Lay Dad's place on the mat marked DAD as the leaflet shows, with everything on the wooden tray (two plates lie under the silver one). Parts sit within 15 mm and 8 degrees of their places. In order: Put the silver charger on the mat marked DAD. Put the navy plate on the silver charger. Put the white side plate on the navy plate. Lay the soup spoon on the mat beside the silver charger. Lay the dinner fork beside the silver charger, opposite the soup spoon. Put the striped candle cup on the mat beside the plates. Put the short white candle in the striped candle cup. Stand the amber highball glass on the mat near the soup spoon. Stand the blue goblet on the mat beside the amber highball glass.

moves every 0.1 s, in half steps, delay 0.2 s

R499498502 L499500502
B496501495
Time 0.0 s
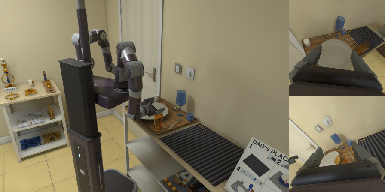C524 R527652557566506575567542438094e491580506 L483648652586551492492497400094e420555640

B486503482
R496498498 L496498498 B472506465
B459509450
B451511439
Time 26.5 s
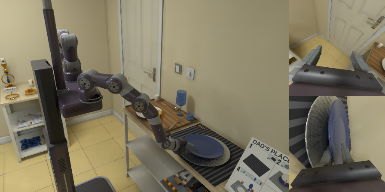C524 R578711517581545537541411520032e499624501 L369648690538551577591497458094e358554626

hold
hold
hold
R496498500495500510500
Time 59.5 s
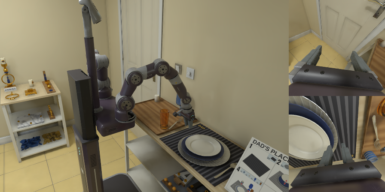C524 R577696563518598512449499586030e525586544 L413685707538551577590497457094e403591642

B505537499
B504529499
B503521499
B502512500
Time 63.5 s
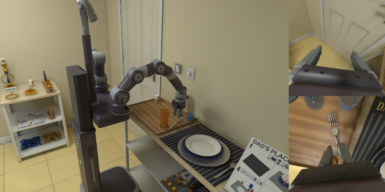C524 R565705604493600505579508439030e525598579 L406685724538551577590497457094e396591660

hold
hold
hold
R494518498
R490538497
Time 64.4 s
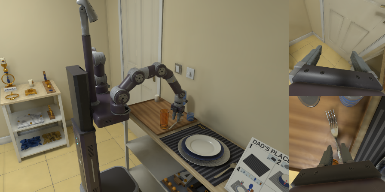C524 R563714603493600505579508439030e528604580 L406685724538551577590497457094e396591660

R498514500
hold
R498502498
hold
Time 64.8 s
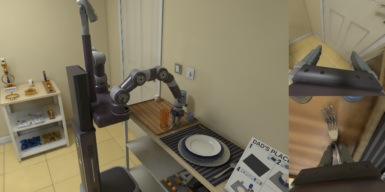C524 R563720604494600505579508439030e529608581 L406685724538551577590497457094e396591660

hold
R498500498
R498498498502500502470
hold
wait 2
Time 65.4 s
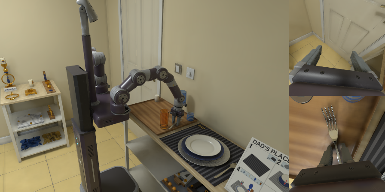C524 R563720604493600505579509439010e529608581 L406685724538551577590497457094e396591660

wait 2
R498478498
R498456496
R499440486500502500500
R500434470500506500500
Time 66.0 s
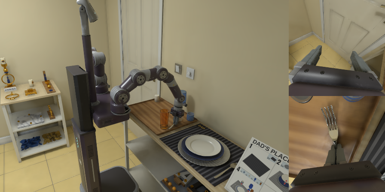C524 R563717604493600505579509439007e528604580 L406685724538551577590497457094e396591660

R501448442500514500500
R501468416500520500500
R502488394498526502500
R500500384498530502500
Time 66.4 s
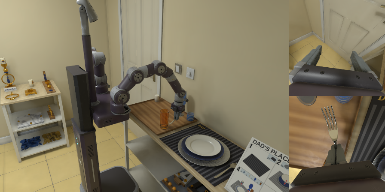C524 R564706595494600506574509434007e525594572 L406685724538551577590497457094e396591660

R502510386498530500500
R500520398498526500500
R500538426498520500500
R501554452500512500500
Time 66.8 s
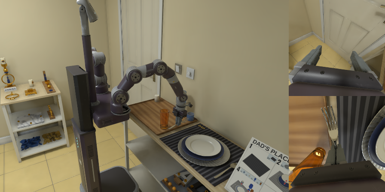C524 R564706573495600507559509420007e527593559 L406685724538551577590497457094e396591660

R501554476500506498500
R500542492
R498530500
R498522500
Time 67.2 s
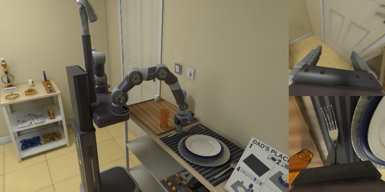C524 R564716564495600508553509416007e531600556 L406685724538551577590497457094e396591660

R498510500500500500500
hold
hold
R498500498500500500517
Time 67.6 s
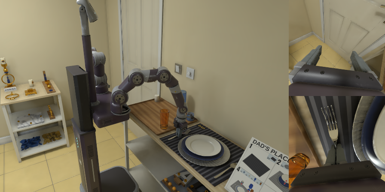C524 R564720564495600507553509415007e532602556 L406685724538551577590497457094e396591660

hold
hold
hold
hold
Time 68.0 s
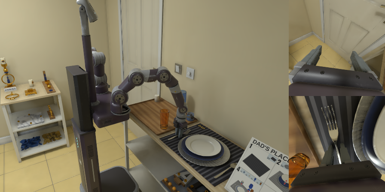C524 R564720564495600507553508415024e532602556 L406685724538551577590497457094e396591660

hold
R500482498
R500460498
R504440502500500498500
R508432508502498496540
R518442531507494486540
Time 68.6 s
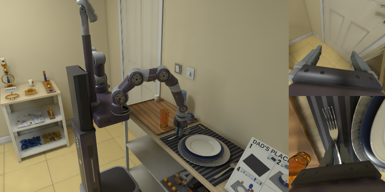C524 R564715564496600507553508416024e529597556 L406685724538551577590497457094e396591660

R533460556511490477537
R547472583518486467500
R558476601524484459500
R564476612529484456500
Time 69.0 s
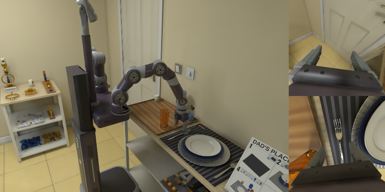C524 R570704572508599513558506419078e525591559 L406685724538551577590497457094e396591660

R566472616531484456500
R564470614533486456500
R560470609534486458500
R551474595532490466500
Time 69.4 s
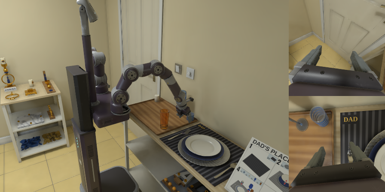C524 R583700596534588534568502427078e519598564 L406685724538551577590497457094e396591660

R544476579528492471500
R531482558521494477500
R520486539515496485500
R509492519508498492500e490530499 Le500500502
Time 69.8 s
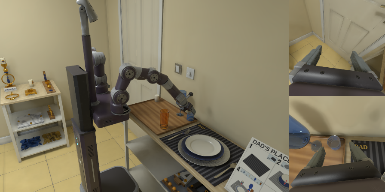C524 R593695615549570552573500432078e514611566 L406685724538551577590497457094e396591660

Re496516498
R500498500502500498500
hold
hold
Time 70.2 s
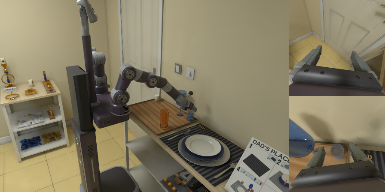C524 R595694618551565556574500433078e513614567 L406685724538551577590497457094e395591661

hold
R496520504
R496542508
R503556514
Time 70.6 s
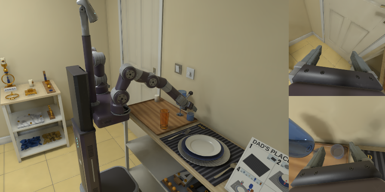C524 R595695619551564557574500433078e513616567 L406685724538551577590497457094e395591661

R513556517
R513546515
R510530509
R504514502
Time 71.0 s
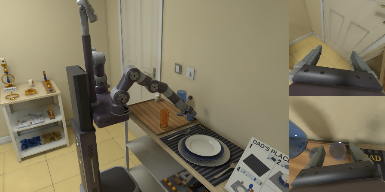C524 R597707622551565557574500433078e517626569 L406685724538551577590497457094e395591661

R500502500
hold
hold
hold
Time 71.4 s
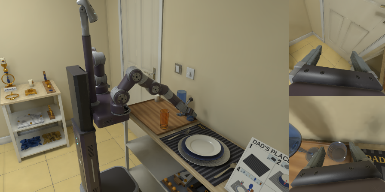C524 R597709623551564557574500433078e517628570 L406685724538551577590497457094e395591661

R500498498500500500460
R498498498500500500460
R498498498500500500460
R498498498500500500460
R500498498500500500490
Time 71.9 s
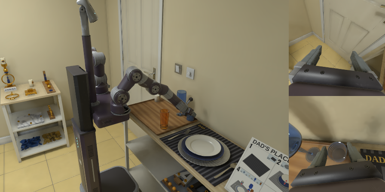C524 R597709623551565557574500433057e517628570 L406685724538551577590497457094e395591661

R500498498500500500490
R498498498500500500490
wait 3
R500498500
hold
hold
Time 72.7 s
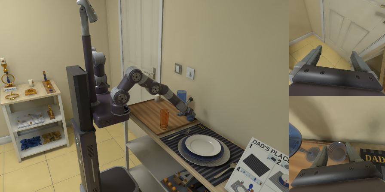C524 R597709623551565556574500433057e517628570 L406685724538551577590497457094e395591661

hold
R498478498
R500458496
R505438486500502500500
R514432473502506500500
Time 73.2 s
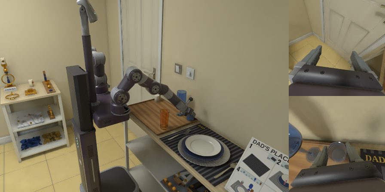C524 R597706623551565556574500433057e517624570 L406685724538551577590497457094e395591661

R527444447500514500500
R542466422500520500500
R553484403500524500500
R560496391500528500500
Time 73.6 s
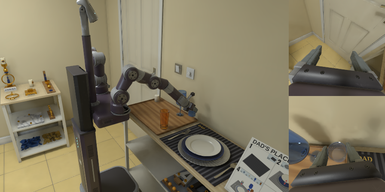C524 R601695615555565553569500428057e517616566 L406685724538551577590497457094e395591661

R560502385500528500500
R561502383500528498500
R556506391500526498500
R549516405500524500500
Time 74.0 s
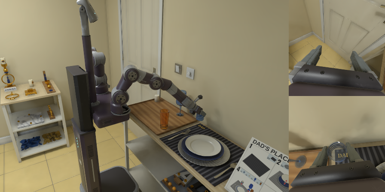C524 R614694593564565542555500416057e522616558 L406685724538551577590497457094e395591661

R536534432498518500500
R522550459498512498500
R509550480
R500542494
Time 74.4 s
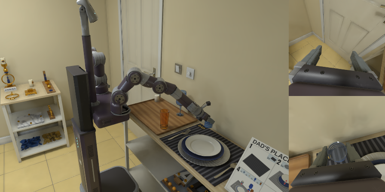C524 R623700576569565532542500409057e527623553 L406685724538551577590497457094e395591661

R498528500
R496522500
hold
R498502500
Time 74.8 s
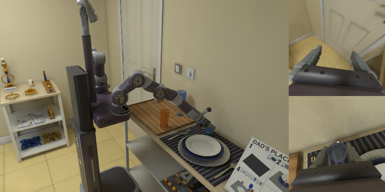C524 R624708574570564531540500409057e527631553 L406685724538551577590497457094e395591661

hold
hold
R498498500500500500517
hold
hold
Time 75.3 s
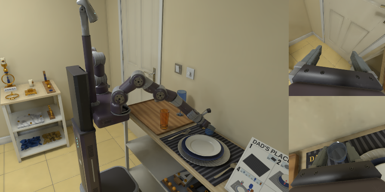C524 R624709574570564531540499409057e527631553 L406685724538551577590497457094e395591661

hold
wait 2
R490480495
R482458493
R475436489
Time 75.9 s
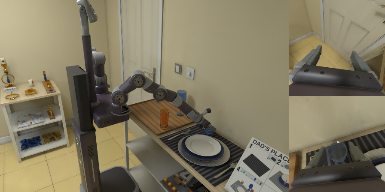C524 R624709574570564531540500409074e527630553 L406685724538551577590497457094e395591661

R471424488
R474412493
R480408505500496502490
R472414535500490502500
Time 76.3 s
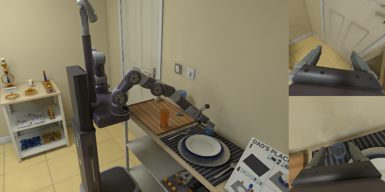C524 R619696572570564531540499409074e521616552 L406685724538551577590497457094e395591661

R459420562500486500500
R449424581500482500500
R443424593500478500500
R438428599500476502500
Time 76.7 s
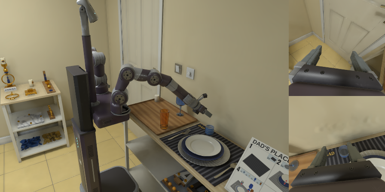C524 R612679581568564535547499412064e514600555 L406685724538551577590497457094e395591661

R436434603502474502500
R434444607502472500500
R432456608500470500500
R430464612500470502500
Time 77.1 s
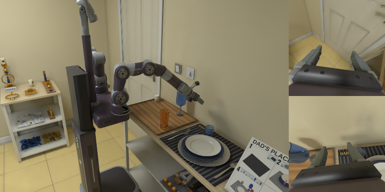C524 R599664602561564546561500421064e507589561 L406685724538551577590497457094e395591661

R428474614500470502500
R428484614502468500500
R426490614502468500500e484504533
R426494614502470500500e490506536
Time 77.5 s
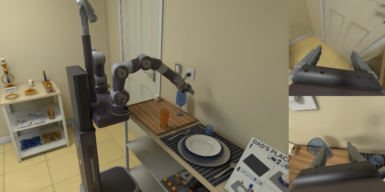C524 R585658625550565558576499435064e502584567 L406685724538551577590497457094e395591661

R425496616500470500500e494504542
R426498614500470500500e498506544
R426504614502470502500e497516548
R426512614502470500500
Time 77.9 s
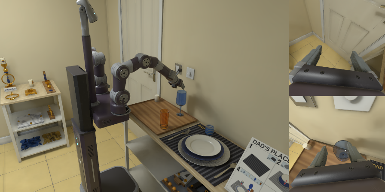C524 R569657649537565567588499453064e500585576 L406685724538551577590497457094e395591661

R428522610502472500500
R430532606502474500500
R430542604502474500500
R432552600502476500500
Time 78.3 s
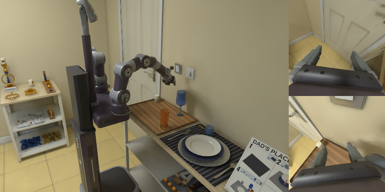C524 R554661673522565573596500471064e500591588 L406685724538551577590497457094e395591661

R435560597502478500500
R441566591502480500500
R445572583502482500500
R456572566502488500500
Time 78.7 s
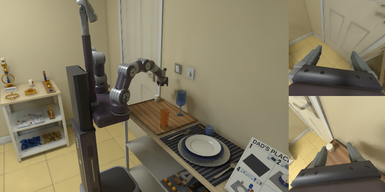C524 R540673694510565575599500487064e501604602 L406685724538551577590497457094e395591661

R467566544502492500500
R483554523
R494538508502498498500
R500520500
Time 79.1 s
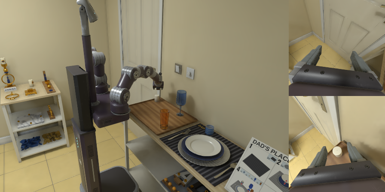C524 R532688706503565576600500496064e500617610 L406685724538551577590497457094e395591661

R500504498
hold
hold
hold
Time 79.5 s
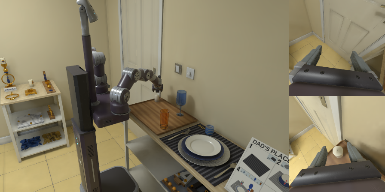C524 R532692707503565576600500496064e500620610 L406685724538551577590497457094e395591661

hold
hold
R500498496
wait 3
R498516498
R496534500
R496546508
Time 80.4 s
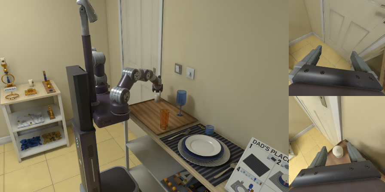C524 R532693707503565576600500496064e501621610 L406685724538551577590497457094e395591661

R499546516
R499540516
R499526512
R500510504
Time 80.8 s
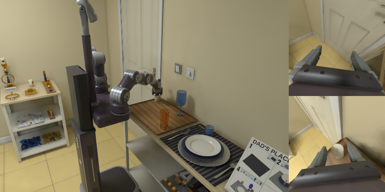C524 R532704710503565576600500496064e501630613 L406685724538551577590497457094e395591661

hold
hold
hold
R498498498500500500460
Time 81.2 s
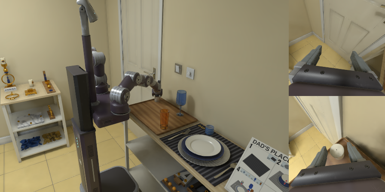C524 R532705710503565576600500496064e501632613 L406685724538551577590497457094e395591661

R498498498500500500460
R498498498500500500460
R500498498500500500490
R500498498500500500490
R500498498502500500490
